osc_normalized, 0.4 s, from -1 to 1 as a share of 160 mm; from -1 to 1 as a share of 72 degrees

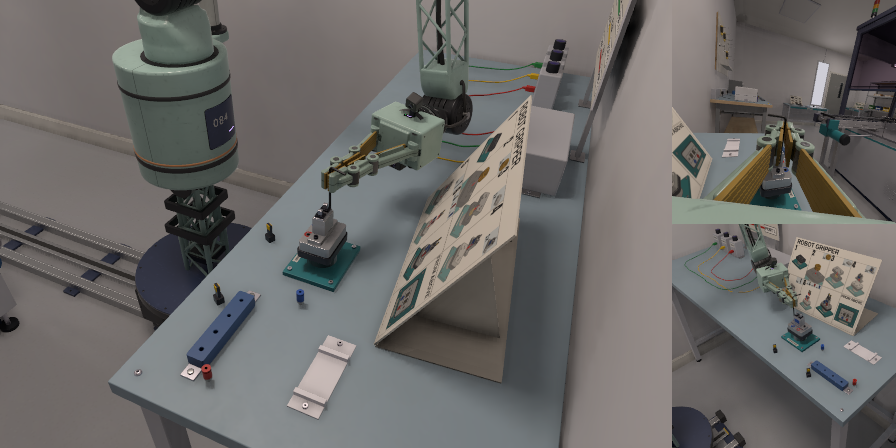R 637 -369 163, -31 -95 -2, -95 31 0, 3. Camera 928 -1038 629, -31 73 -61, 91 41 2

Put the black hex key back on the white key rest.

[0.070, -0.236, 0.261, 0.157, -0.048, 0.030, 1.00]
